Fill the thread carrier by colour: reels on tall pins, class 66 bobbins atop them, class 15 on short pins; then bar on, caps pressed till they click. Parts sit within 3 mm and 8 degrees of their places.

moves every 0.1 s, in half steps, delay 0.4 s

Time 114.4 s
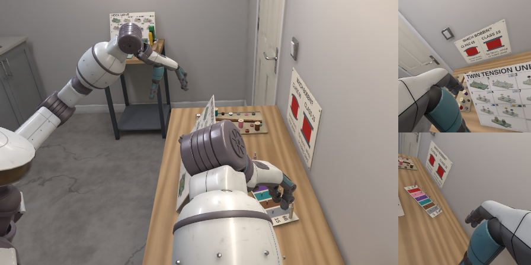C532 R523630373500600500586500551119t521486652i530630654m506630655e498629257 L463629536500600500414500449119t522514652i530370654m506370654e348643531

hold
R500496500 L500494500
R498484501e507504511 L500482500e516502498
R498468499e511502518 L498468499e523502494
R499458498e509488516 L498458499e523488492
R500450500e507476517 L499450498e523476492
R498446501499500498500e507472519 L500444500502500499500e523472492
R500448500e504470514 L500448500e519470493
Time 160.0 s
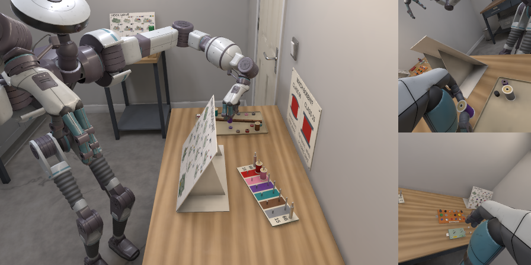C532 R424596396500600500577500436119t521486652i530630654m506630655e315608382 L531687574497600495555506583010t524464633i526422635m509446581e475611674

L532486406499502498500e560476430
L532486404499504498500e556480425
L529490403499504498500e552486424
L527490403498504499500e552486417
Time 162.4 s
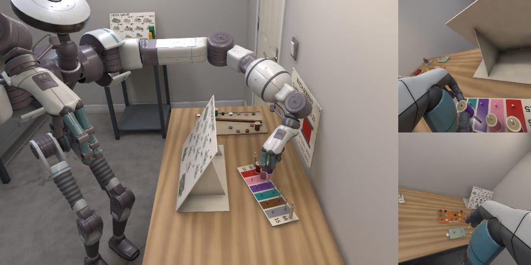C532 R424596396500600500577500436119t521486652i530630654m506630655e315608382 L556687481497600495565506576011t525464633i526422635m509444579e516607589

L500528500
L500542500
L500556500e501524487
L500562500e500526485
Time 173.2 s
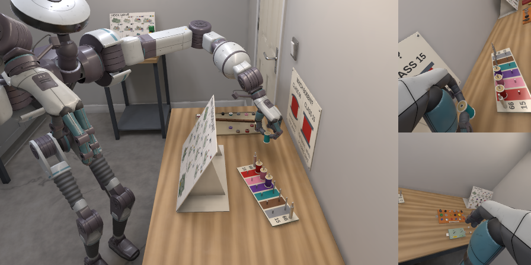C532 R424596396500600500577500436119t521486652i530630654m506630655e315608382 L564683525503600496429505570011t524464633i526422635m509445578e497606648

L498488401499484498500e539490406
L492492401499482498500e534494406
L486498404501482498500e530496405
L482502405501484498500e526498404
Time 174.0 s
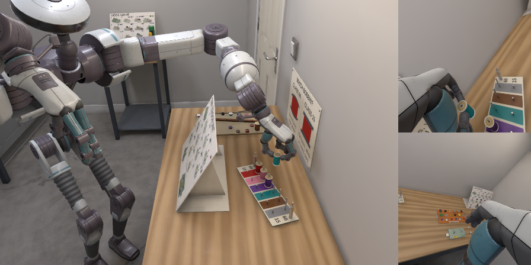C532 R424596396500600500577500436119t521486652i530630654m506630655e315608382 L563680484504600497414505551011t524464633i526422635m509445578e512603614

L498520499e500506494
L501510502
hold
hold
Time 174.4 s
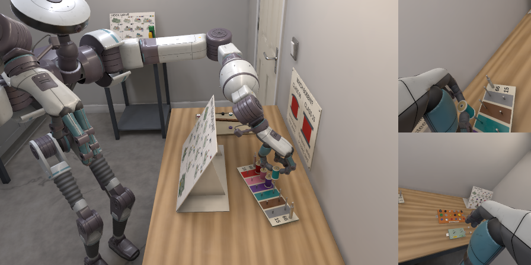C532 R424596396500600500577500436119t521486652i530630654m506630655e315608382 L559686472505600497411505546011t524464633i526422635m509445578e516605598

hold
L501502502
L502508501
L502512501
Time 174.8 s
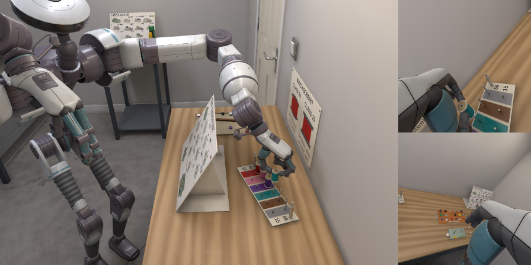C532 R424596396500600500577500436119t521486652i530630654m506630655e315607382 L560687472505600497411506546011t524464633i526422635m509445578e515606598

L500516500
L500528500
L500542500
L500558500e501522489
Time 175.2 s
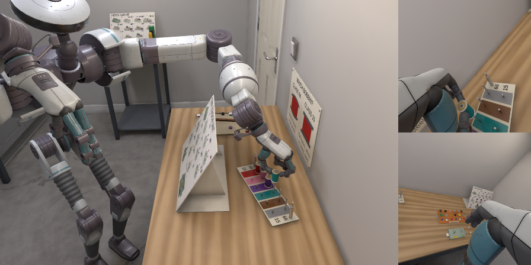C532 R424596396500600500577500436119t521486652i530630654m506630655e315607382 L560688472505600497411506546011t524464633i526422635m509445578e516606598

L498562501e501524489
L500546500e501520489
L500522500
L500506500
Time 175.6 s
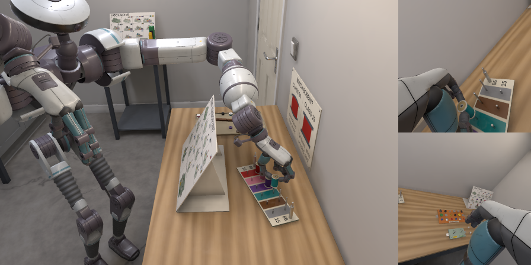C532 R424596396500600500577500436119t521486652i530630654m506630655e315607382 L560695472505600497411506546011t524464633i526422635m509445578e516609597

hold
hold
hold
Lt501497499i500504498
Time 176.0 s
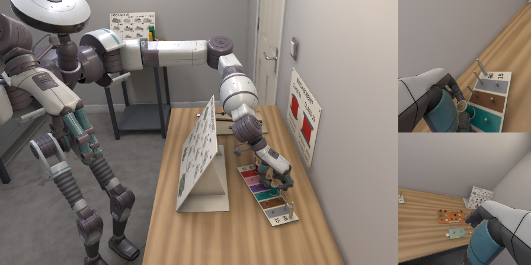C532 R424596396500600500577500436119t521486652i530630654m506630655e315608382 L560703472505600497411506546011t524464633i526422635m509445578e516613595

Lt500499500i500501500
Lt500501500i500499500
hold
Lt500501500i500499500
Lt500502500i500499500
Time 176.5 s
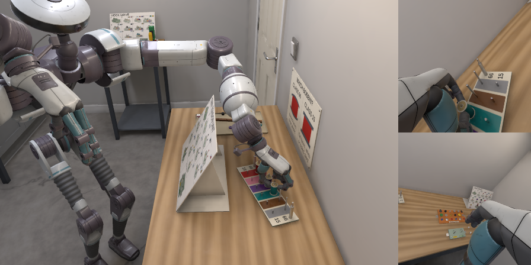C532 R424596396500600500577500436119t521486652i530630654m506630655e315608382 L560704472505600497411506546011t524464633i526422635m509445578e516613595

Lt500504501i500497500
Lt500506500i500495500
Lt500503500i499495500m500501503
Lt500500499m500500507
L500496500t500498500m500500507
L500482500m500500508
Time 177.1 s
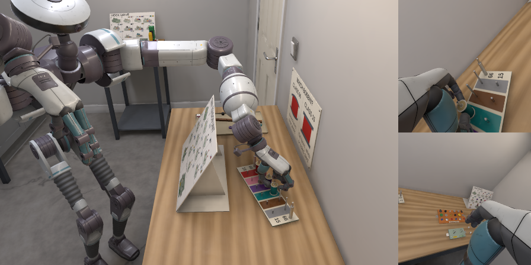C532 R424596396500600500577500436119t521486652i530630654m506630655e315608382 L560704472505600497411506546016t524468633i526419635m509445578e516613595

L501464504m500500507
L504446522m500501506
L506438544m500500504e493466550
L507448573
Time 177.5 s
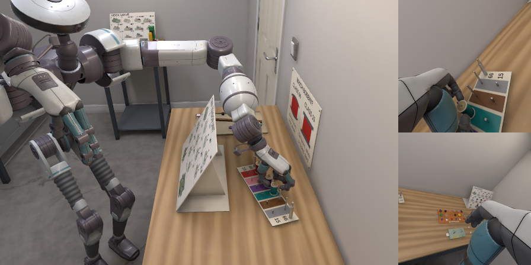C532 R424596396500600500577500436119t521486652i530630654m506630655e315608382 L560702472505600497411506546019t524469633i525415636m509445586e516612596

L511468594
L511486607
L511490607e470494595
L508494606e466494594
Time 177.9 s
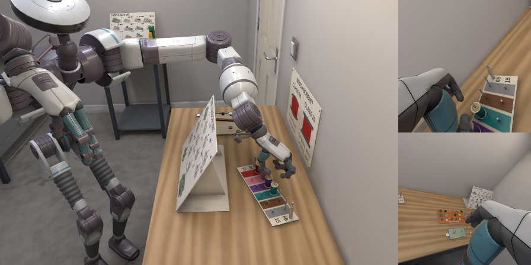C532 R424596396500600500577500436119t521486652i530630654m506630655e315608382 L561691479505600497411506546018t524469633i525414636m509446592e515608602

L506496606e462502589
L506498606e458504588
L506498606e452502590
L504502607e449504587
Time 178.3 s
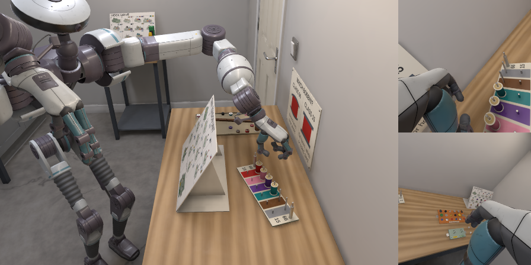C532 R424596396501600500577500436119t521486652i530630654m506630655e315608382 L563688505505600497411506546018t524469633i525414636m509445593e508606628

L502500607
L500502606
L502500605
L500502608
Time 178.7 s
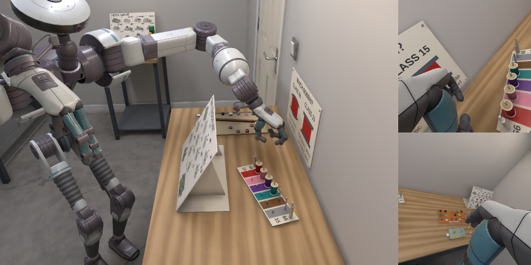C532 R424596396501600500577500436119t521486652i530630654m506630655e315608382 L565688526505600497411506546018t524469633i525414636m509445593e500607643

L498504608
L496506607
L496506605
L493512602
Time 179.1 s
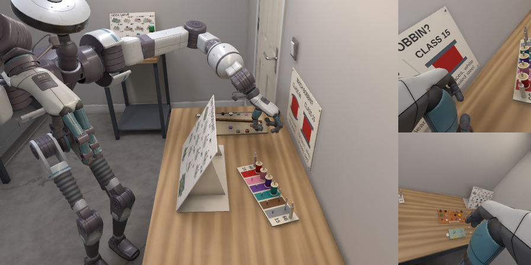C532 R424596396501600500577500436119t521486652i530630654m506630655e315608382 L565688552505600497411506546018t524469633i525414636m509445593e484609665

L493520595e437510544
L495532572e455510531
L496540547
L498536521
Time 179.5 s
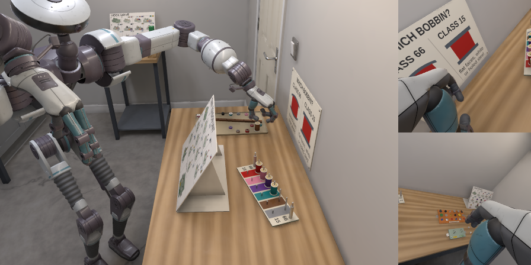C532 R424596396501600500577500436119t521486652i530630654m506630655e315608382 L564689572505600497411506546018t524469633i525414636m509445593e473611675

L498528507
L500514500
hold
hold
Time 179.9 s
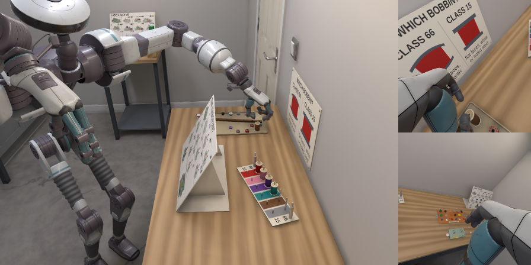C532 R424596396500600500577500436119t521486652i530630654m506630655e315608382 L563697587505600497411506546018t524469633i525414636m509445593e463612683

L500508500
L500516500
L500520500
L500522500
L500518500
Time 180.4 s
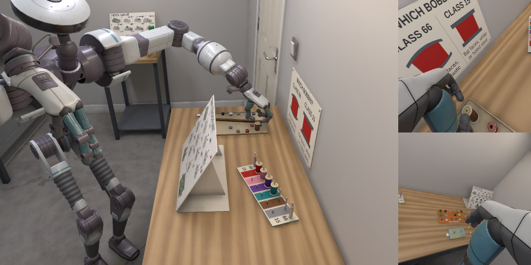C532 R424596396500600500577500436119t521486652i530630654m506630655e315608382 L563699587505600497411506546018t524469633i525414636m509445593e463612682

L500512500
L500506500
L500504500
hold
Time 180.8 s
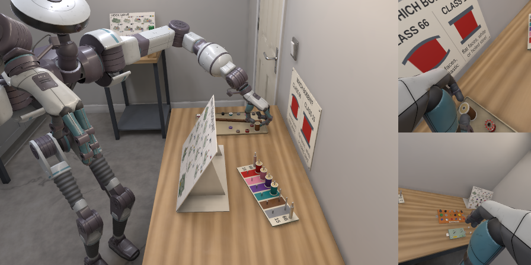C532 R424596396500600500577500436119t521486652i530630654m506630655e315608382 L563703587505600497411505546018t524469633i525414636m509445593e464612682

hold
hold
Lt500497500i501504499
Lt500496501i501505500
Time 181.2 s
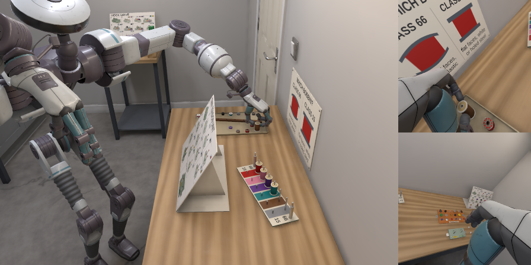C532 R424596396500600500577500436119t521486652i530630654m506630655e315608382 L563705587505600497411506546018t524469633i525414636m509445593e465612681

Lt500496500i501505500
Lt500497500i500505500
Li500505500
Lt500503500i500501500
Lt500500499i500502499m500500499
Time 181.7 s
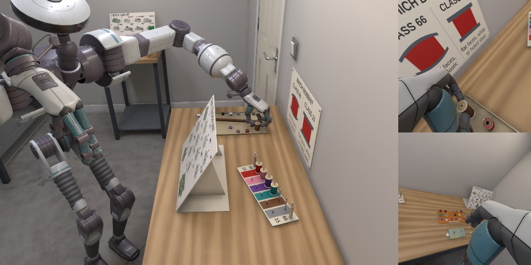C532 R424596396500600500577500436119t521486652i530630654m506630655e315608382 L563705587505600497411506546014t524466633i526418635m509445593e465612681

Lt501497498i501503498m500501496
L500492500
L499476498t501495499i501505499m500500496
L499462482t500496499m500500496
L498456455m500500496
